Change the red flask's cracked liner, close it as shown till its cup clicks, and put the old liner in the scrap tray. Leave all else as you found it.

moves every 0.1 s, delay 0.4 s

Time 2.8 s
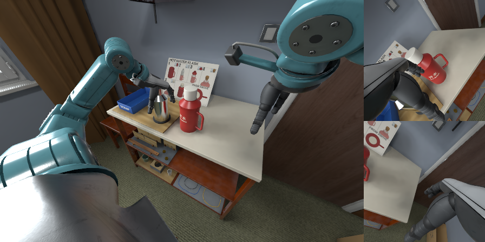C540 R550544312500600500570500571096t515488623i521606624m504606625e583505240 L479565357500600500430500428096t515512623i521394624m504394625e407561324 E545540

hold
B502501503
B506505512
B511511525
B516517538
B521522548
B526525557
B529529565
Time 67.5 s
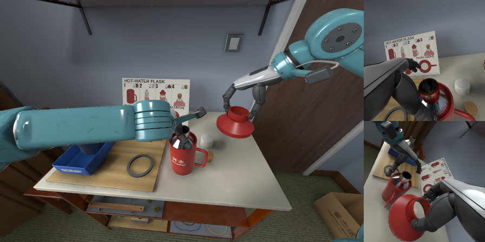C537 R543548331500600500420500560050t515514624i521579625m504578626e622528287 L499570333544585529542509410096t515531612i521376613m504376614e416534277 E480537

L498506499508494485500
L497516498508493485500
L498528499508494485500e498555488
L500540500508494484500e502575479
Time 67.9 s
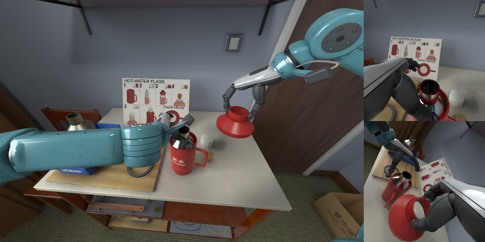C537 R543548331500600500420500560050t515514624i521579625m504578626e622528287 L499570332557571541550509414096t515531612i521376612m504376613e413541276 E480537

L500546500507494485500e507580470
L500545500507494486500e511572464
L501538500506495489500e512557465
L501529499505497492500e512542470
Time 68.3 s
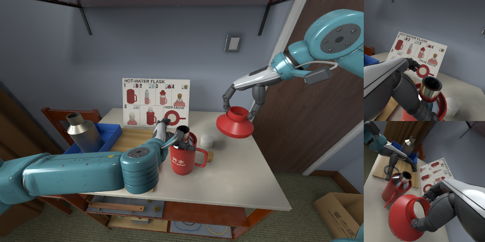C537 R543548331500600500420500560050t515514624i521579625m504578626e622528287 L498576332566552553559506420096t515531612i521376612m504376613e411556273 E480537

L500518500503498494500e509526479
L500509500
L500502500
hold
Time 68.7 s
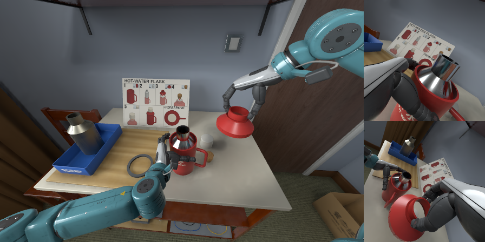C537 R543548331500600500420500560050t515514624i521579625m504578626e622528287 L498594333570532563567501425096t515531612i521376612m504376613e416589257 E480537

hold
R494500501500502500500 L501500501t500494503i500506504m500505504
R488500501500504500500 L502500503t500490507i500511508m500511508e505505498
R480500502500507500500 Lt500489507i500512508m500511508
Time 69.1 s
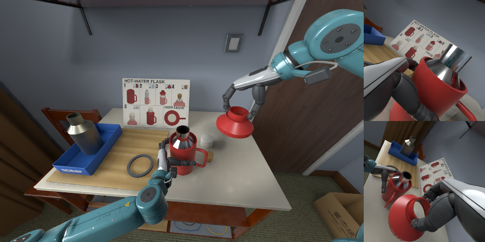C537 R543548331500600500420500560050t515514624i521579625m504578626e622528287 L498597333571528565568500426096t515531612i521376612m504376613e417592254 E480537

R475500502500510500500 Li500511508m500512508
R471500503500511500500e483475514 L500500500t500503499i500512506m500512505
R469500503500512500500e480473515 Lt501510494i500513505m500512504
R469499503501512500500 Li500505502m500512502
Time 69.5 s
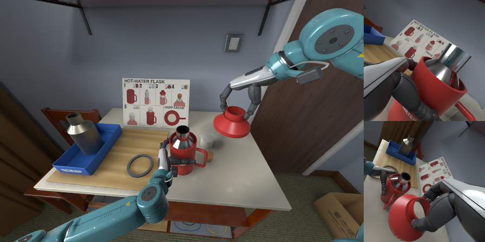C537 R538548331500600500424500565050t515514624i521579625m504578626e620525289 L499597334571528565567500426096t515523617i521385619m504384620e418594253 E480537

R469500502501511500500t500533492i500479496 L500501499500500500500t500506495i500497499m500507501
R469500502500511501500 Lm500505500
R469500503500512501500 L500500500m500504500
R469500503500512500500 Lm500504500
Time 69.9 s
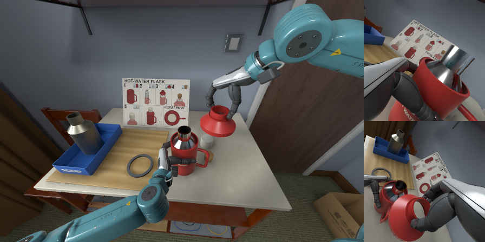C537 R528549333500600500434501576050t515514624i521579625m504578626e614517294 L499597334571528565568500426096t515528615i521398625m504396625e418594253 E480537

R470500503501512500500 Lt500492505i500508503m500503500
R472502502501512501500t503533492i499480496m500487497 Lt501482509i499516504m500507500
R475506502500511501500e469485508 Lt501473511i499523505m500510500
R482513502500511500500e473488506 Lm500512500
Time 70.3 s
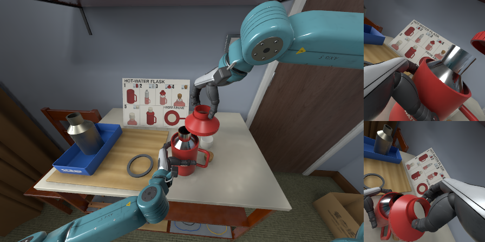C537 R514549333500600500448500585050t513514624i522579625m504579626e602508301 L499597333571528565568500426096t515531612i521393624m504403625e418594253 E480537

R489518502500511500500t504533492 Lt500479506i500520503m500518499
R495521500500510500500 Li500522503
R499521500500508500500 Lt499481504
R500517500500506500500 L500502500
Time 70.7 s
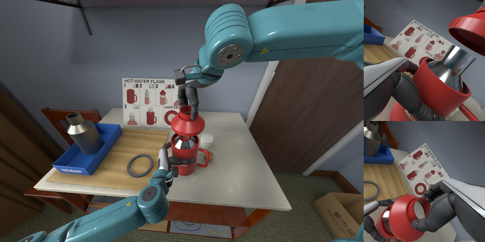C537 R503550334500600500463500593050t513514624i522579625m504579626e588500306 L499597333571528565568500426096t516519619i521401626m504403625e418594253 E480537

R500511500501505500500 L500504500e503506495
R500506500
Rt505533492 Lt498482504
hold
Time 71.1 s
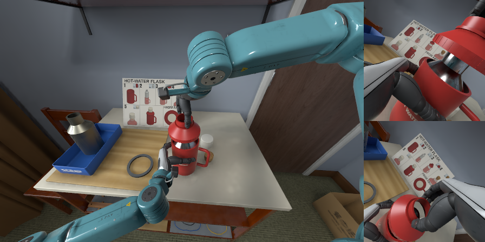C537 R501559335500600500476500597050t514514624i522579625m504579626e580499308 L499597333571528565568500426096t516519620i521402627m504403626e418594253 E480537

R500500500 Lt497483503i498522502
hold
hold
R502502498499492500500
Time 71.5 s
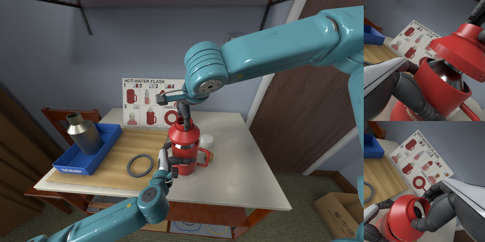C537 R501561335500600501479499598050t515514624i522579625m504578626e579500309 L499598333571527565568501426096t516519620i522402627m505404626e419595252 E480537

R504505497499484500500 Lt496485503m500518499
R504507498500480500500
R502507499500480500500
R500507500500480501500e517511498 Lt496486503
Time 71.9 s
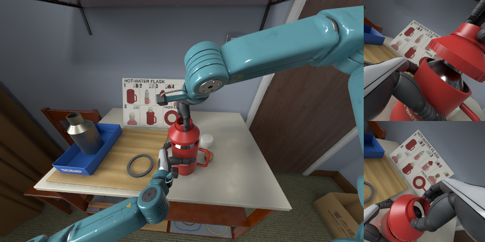C537 R501561335500600501478500598050t516514625i522579625m504578626e579500309 L499598333571527565568501426096t516518620i522402627m505403626e419595252 E480537

R500506500500480501500
R500505500500480500500
R500504500500481500500
R500504500500481500500
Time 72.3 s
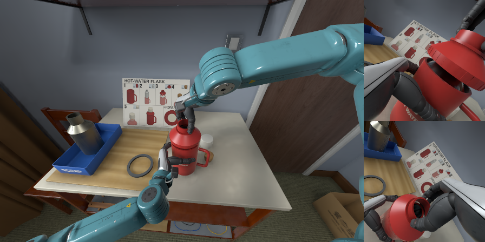C537 R502564333500600500452500588050t516514625i522579625m504578626e586505310 L499598333571527565568501426096t516519620i522403627m505403626e419595252 E480537

R501504500500483500500
R501505500500489500500
R501506500
R501507501t501533492
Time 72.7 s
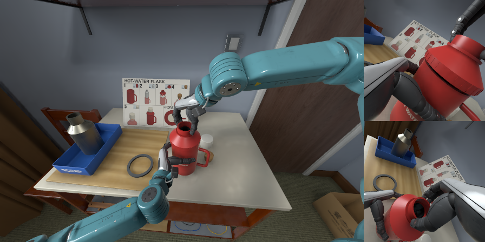C537 R502566333500600500427500568050t516514625i522579625m504578626e593511309 L499598333571527565568501426096t516519620i522403627m505404626e419595252 E480537

R500507500499500500500
R500505500
Li499522502m500518499
hold
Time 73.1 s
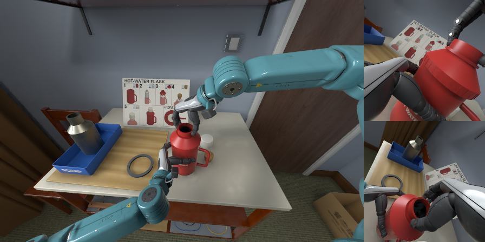C537 R503568333500600501420499560050t516514625i522579625m504578626e594513309 L499598333571527565568501426096t516519620i522403627m505404626e419595252 E480537

hold
R501505500500520500500e493499504
R501505500499540500500e481493508
R500505500499550500500e466484510
R501505501500553499500e455479510
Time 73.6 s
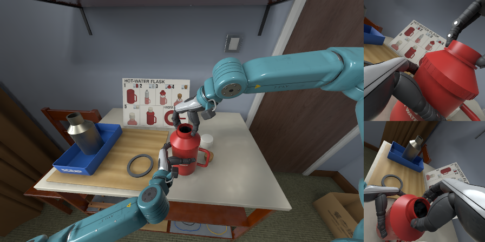C537 R502569334500600500420500560050t516514624i522579625m504578626e594513310 L499598334571527565568501426096t516519620i522403627m505404626e419595252 E480537

R501505501500554499500e447480509
R501505501500555499500e445483507
R502505501500555499500t505533492i498479496e445483502
R502505501500555499500e447489500
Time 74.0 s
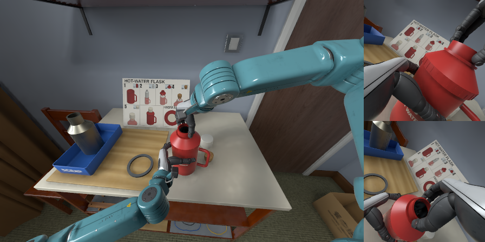C537 R502569334499600499463500593050t514514624i522579625m504579626e587510312 L499598334571527565568500426096t516519620i522403627m505404626e419595252 E480537

R502505501500555499500
R502505500500555499500e457501500
R502505500500555499500e461500497
R502505500500555499500e467504498
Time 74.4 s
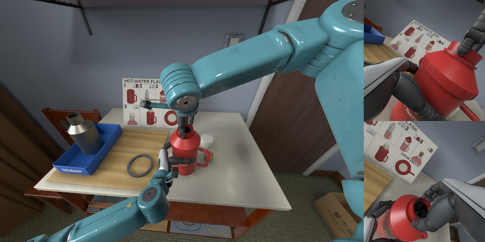C537 R502569334499600500547501588050t515514624i521579625m504578626e561501314 L499598334571527565568500426096t516519620i522403627m505404626e419595252 E480537

R502504501500555499500e475511502
R502504501500555499500e483515505
R502505500500554499500e489515506
R502504500500554500500e497514507
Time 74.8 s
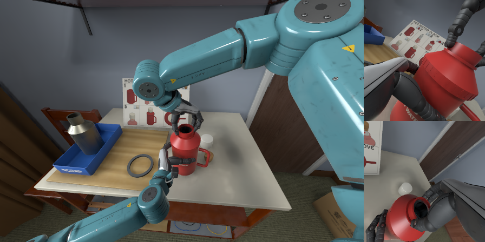C537 R503569334499600500596501529050t516514624i521579625m504578626e546501313 L499598334571527565568500426096t516519620i522403627m505404626e419595252 E480537

R502504500499555500500e503512507 Lt497485503m499517500
R502504500499555499500
R501504500499555499500
R501504500500555499500
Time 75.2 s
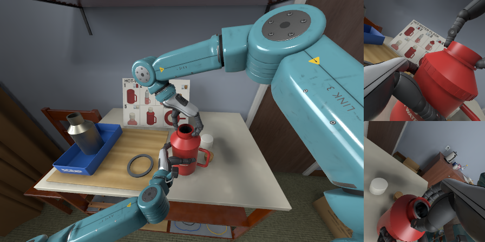C537 R503569334500600500593501463050t515513624i521579625m504578626e541505314 L499598334571527565568500426096t516519620i522403627m505404626e419595252 E480537

R501504500500554500500
R501504499499554500500e545504504
R501504500499555500500e552508503
R501504500499555500500e553505498
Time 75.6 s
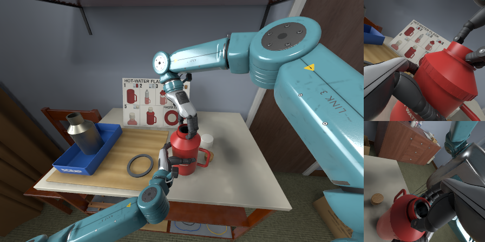C537 R503569334499600500540500408050t515514624i521579625m503578626e545508317 L499597333571527565568500426096t516519620i522403627m505403626e419595252 E480537

R501504500499555500500e553502492
R501504500499555500500e551500487
R501504500499555500500e547501485
R501504500499553500500e540496482
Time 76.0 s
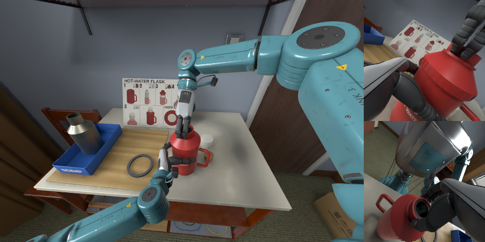C537 R503570334500600501455501411050t515514624i521579625m503578626e567510318 L499598334571527565567500426096t516519620i522403627m505403626e419595252 E480537

R501504500499537501500e525495486
R501504499499516501500e510498494
R501504500499504500500e503501499
hold
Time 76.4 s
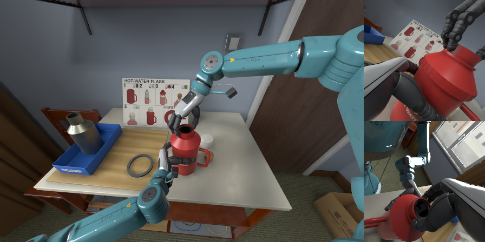C537 R503570333500600501405501467050t515514624i521579625m503578626e586508312 L499598334571527565567501426096t516519620i522403627m505403626e419595252 E480537

hold
R501503500t502520497i499487498m501493499
R501502500t500504500i500498500m500499500
R501501500t500499500i500501500m500501500
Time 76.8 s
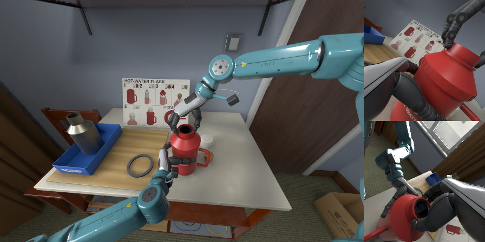C537 R503569333500600500402500481051t514513624i521580625m504579626e589507310 L499598333571527565567501426096t516519620i522403627m505403626e419595252 E480537

R501500500t500498500i500501500m500501500
Rt500498500i500501500m500502500
R500500500500499500500t500498500i500502500m500502500
R500500500500495500500t501493500i500507500m500507500
R500500500500488500500t501492500i500511500m501510499
R501501501500472499500t501494500i500507500m501507499
R500501501500455499500i500502500
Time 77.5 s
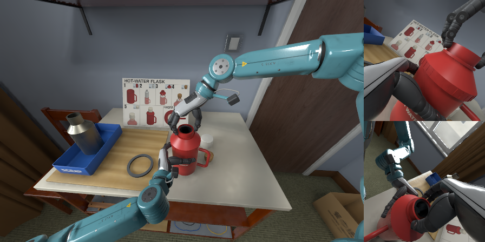C537 R503569333500600500402500481056t514511624i521582626m503582626e589507310 L499598333571527565568501426096t516519620i522403627m505403626e419595252 E480537

R500501501500447500500
R500500500500445500500
R500500500500445500500
R499501500500445499500t500501500e448504509
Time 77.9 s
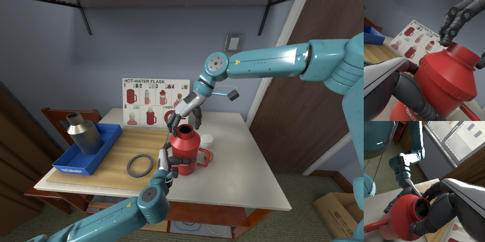C537 R503569333500600500411500454071t515504624i521591626m504590625e586510313 L499598334571528565568501426096t516519620i522403627m505403626e419595252 E480537

R499501501500445499500
R500500501500445499500
R500500501500445499500e460493496
R499500501501445499500e464480489
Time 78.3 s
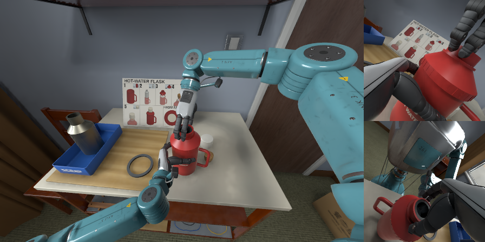C537 R503569333499600500471500404071t515504624i521590626m504590625e568517320 L499598333571527565568500426096t516519620i522403627m505403626e419595252 E480537

R499500501502445499500e471474486
R500501501501445499500
R500499501500445500500e494485492
R499500500500445500500
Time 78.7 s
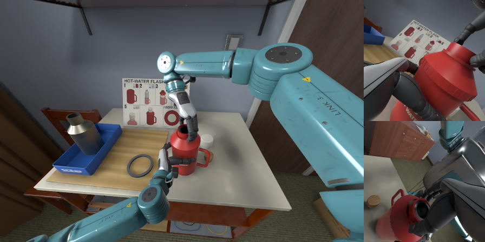C537 R503570334499600499548500412071t515504624i521590626m504590625e550517321 L499598334571528565568500426096t516519620i522403627m505403626e419595252 E480537

R499500501501445500500e506478490
R500500501501445500500
R500499500500445500500e520482493
R499500500500446500500
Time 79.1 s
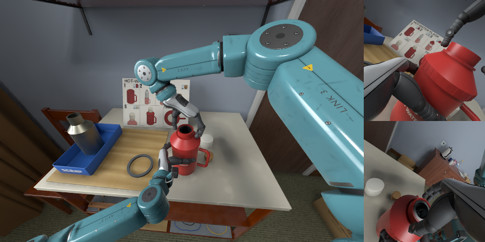C537 R503570334500600500599500483071t515504624i521590626m504590625e543507316 L499598333571527565568501426096t516519620i522403627m505403626e419595252 E480537

R499500500500446500500
R500500500499446500500
R500500500500446500500
R500500500500445500500
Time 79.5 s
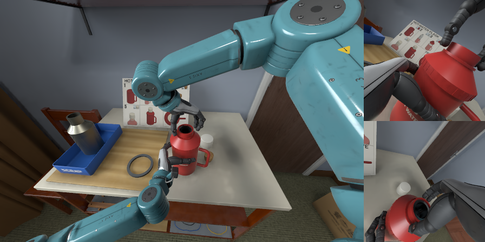C537 R503570334500600500581500559071t515504624i521590626m504590625e551500313 L499598333571527565568501426096t516519620i522403627m505403626e419595252 E480537

R500500499500445500500
R500500500499446500500
R500501500499446500500
R501501501500449501500e543523491
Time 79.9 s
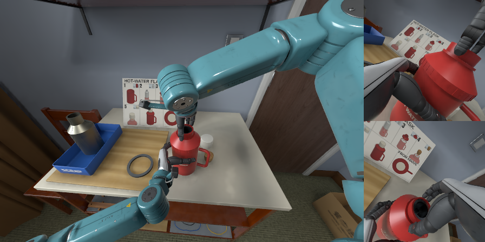C537 R503570334500600500514500599071t515504624i521590626m504590625e570502313 L499598334571527565568501426096t516519620i522403627m505403626e419595252 E480537

R501500501500468501500
R500500501500488501500
hold
R500501501
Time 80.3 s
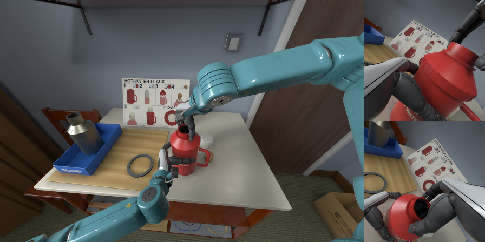C537 R502570333501600500447500585071t515504624i521590626m504590625e586509312 L499598333571528565568501426096t516519620i522403627m505403626e419595252 E480537

hold
Rt500505500i500496500m500494500
Rt500511500i500490500m500489500
R500500500499501500500t500512500i500489500m500488500
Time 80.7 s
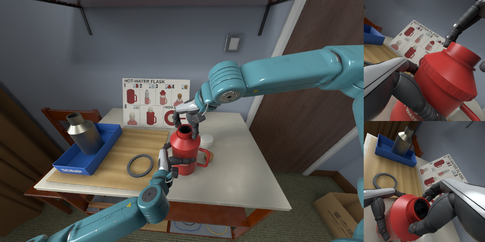C537 R503570333500600501432499573071t515504624i521590626m504590625e592512310 L499598334571527565568501426096t516519620i522403627m505403626e419595252 E480537

Rt500511500i500489500m500488500
R500501500500511500500t500501500i500500499m500499500
R500501500500531499500t501509499i500494499m500497499
R500501500500547499500t503522496i499487498m500494498e461479508
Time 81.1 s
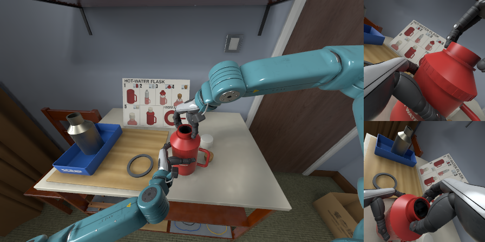C537 R503570334500600500432500574054t515513625i521582626m504581625e592512310 L499598334571527565568501426096t516519620i522403627m505404626e419595252 E480537

R499500501500555500500t504531493i499479497m500489497
R500500501500557500500t504529493e445479506
R500500502501557500500t504531492i499477496m500486497
R501500501501557499500i499478496e447489502
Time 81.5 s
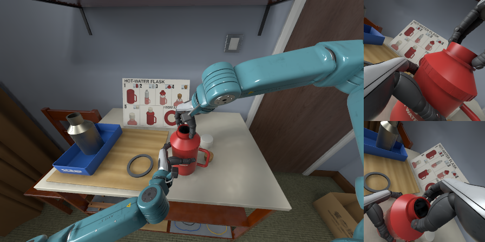C537 R503570333500600500456501590052t514514624i522581625m504581625e588510311 L499598334571527565568501426096t516519620i522403627m505403626e419595252 E480537

R501500501500557499500t504532492m500488498
R501500501500556499500e453496497
R501500501500556499500e459497495
R501500501501556499500
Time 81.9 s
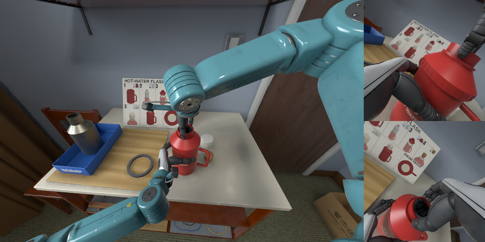C537 R503570334499600500544501590050t514514624i521579625m504578625e562501314 L499598334571527565568501426096t516519620i522403627m505403626e419595252 E480537

R501500501500556500500
R501500501500555500500e484513504
R501501500500555500500
R501501500500556499500
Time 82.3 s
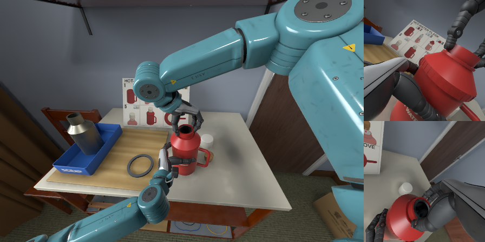C537 R503570334500600500592500539050t514514624i521579625m504578625e549500313 L499598334571527565568501426096t516519620i522403627m505404626e419595252 E480537

R502500500500556500500
R502500500500556500500
R502501500500556500500
R502501500500556500500
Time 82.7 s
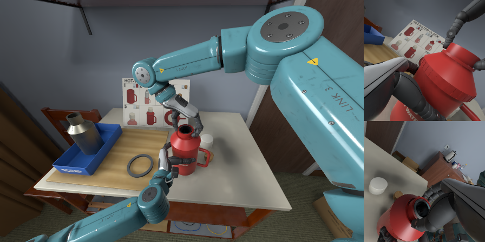C537 R503570334500600500592500461050t514514624i521579625m504578625e541505314 L499598334571527565567501426096t516519620i522403627m505404626e419595252 E480537

R502501500500556500500
R502501500500556500500t506533492i499480496m501489497e548502502
R501501500500556501500
R501501500500556501500e556501494
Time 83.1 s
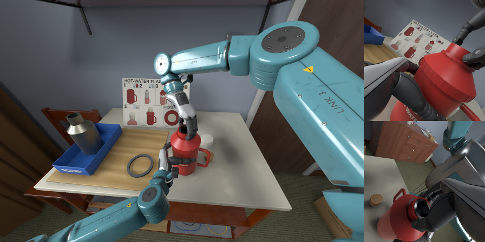C537 R503570334500600501535500406050t513514624i521579625m504578625e546510317 L499598333571527565567501426096t516519620i522403627m505404626e419595252 E480537

R501501499500557501500
R501501499500556501500e554500485
R501501499500555501500e548501483
R501500499500545501500e537500484
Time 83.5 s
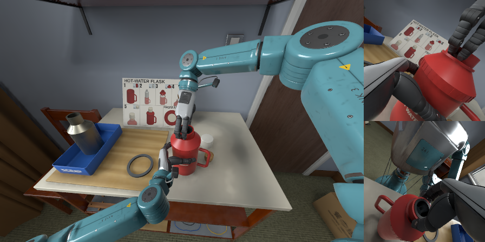C537 R503570334501600500448501415050t514514624i521579625m504578625e569509317 L499598333571527565567501426096t516519620i522403627m505404626e419595252 E480537

R501500499500525501500
R500500499501508501500t507533492
hold
hold
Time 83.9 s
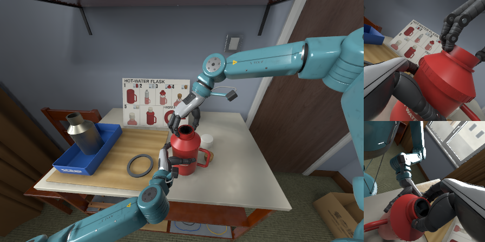C537 R503570333501600499405501468050t514514624i521579625m504579625e584509313 L499598333571527565567501426096t516519620i522403627m505404626e419595252 E480537

Rt505528494i499482497m500490498
Rt502512498i499493499m500496499
Rt500499500i500501500m500501500
Rt500499500
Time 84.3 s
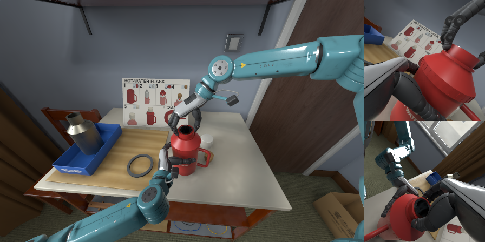C537 R503570333500600500402500481050t514514624i521580625m504579625e588508310 L499597333571527565567501426096t516519620i522403627m505404626e419595252 E480537

Rt500498500i500501500m500502500
R500500500501498500500t500498500i500502500m500502500
R500500500500495500500t501496500i500504500m500504500
R500500500500488500500t501491500i500511500m501510500
R501501500500471500500t501493500i500508500m501508500
R501501501500455500500i500504500m500505500
